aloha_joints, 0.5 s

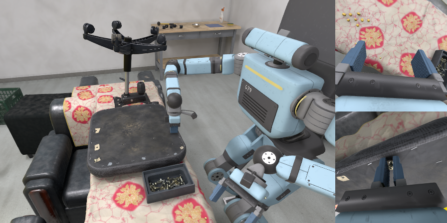R joints 82 28 -90 108 -98 88 -91, 519 -78 88, 0 0 -100, 17 99 0, 12. L joints 94 86 -93 132 -137 74 75, 514 482 228, 70 30 -64, 39 -92 0, 94. Torso joints 275. Camera 748 767 753, -19 -82 -54, -97 23 0
[1.642, 1.503, -1.620, 2.301, -2.389, 1.300, 1.316, 1.00, 1.425, 0.496, -1.573, 1.878, -1.717, 1.538, -1.590, 0.12, 0.275]

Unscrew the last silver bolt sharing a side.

[1.639, 1.504, -1.622, 2.302, -2.394, 1.297, 1.319, 1.00, 1.466, 0.495, -1.619, 1.877, -1.687, 1.502, -2.747, 0.00, 0.277]
